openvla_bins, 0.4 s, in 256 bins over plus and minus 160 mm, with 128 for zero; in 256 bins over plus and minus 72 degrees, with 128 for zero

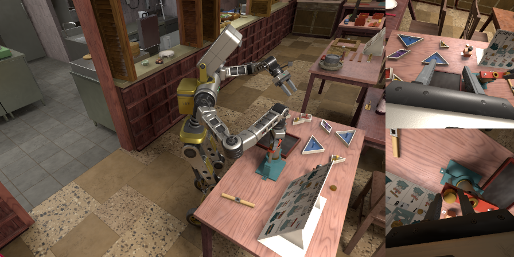R 411 86 1160, 6 80 60, -3 -60 80, 36. L 566 -211 1292, 57 82 -8, -71 45 -54, 60. Base. Camera 1009, -6 -80 -60

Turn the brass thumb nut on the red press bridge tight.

128 128 128 128 127 127 0 128 128 128 128 128 128 139 128 128 128
